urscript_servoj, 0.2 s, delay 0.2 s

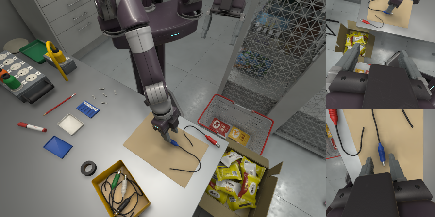R joints -5 47 20 74 17 26 -43, 580 -115 65, 22 15 -97, 56 -83 0, 39. L joints 6 -6 8 129 51 36 -98, 404 125 318, 42 -41 -81, -78 -62 -9, 94. Torso joints 763. Camera 861 -242 693, -53 19 -83, 34 94 -1
servoj([-0.0857, 0.8252, 0.3483, 1.2963, 0.2970, 0.4555, -0.7555]) # right
rq_move(150) # right
servoj([0.1109, -0.1111, 0.1441, 2.2464, 0.8839, 0.6280, -1.7106]) # left
rq_move(0) # left
set_torso([0.763])

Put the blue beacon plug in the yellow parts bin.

servoj([-0.0920, 0.8771, 0.3469, 1.2551, 0.3048, 0.4493, -0.7698]) # right
servoj([0.1105, -0.1091, 0.1440, 2.2446, 0.8834, 0.6280, -1.7099]) # left
